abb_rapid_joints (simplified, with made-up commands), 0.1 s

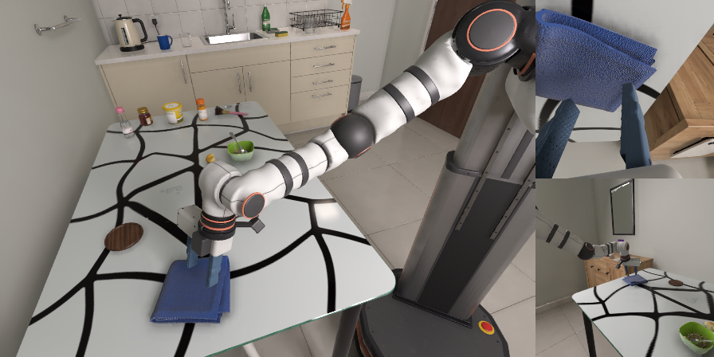R joints 28 42 57 39 -72 -7, 472 -525 77, 33 -8 -94, 25 97 1, 58. Torso joints 782. Camera 692 -250 553, -70 -40 -59, -47 88 -5
MoveAbsJ [27.7,41.9,57.3,38.9,-72.2,-7.0], v10, fine, tool0;
g_MoveTo 57.9;
Set_torso [782.1];

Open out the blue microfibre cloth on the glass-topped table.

MoveAbsJ [30.8,38.8,47.9,36.5,-66.5,-11.1], v400, fine, tool0;
g_MoveTo 55.4;
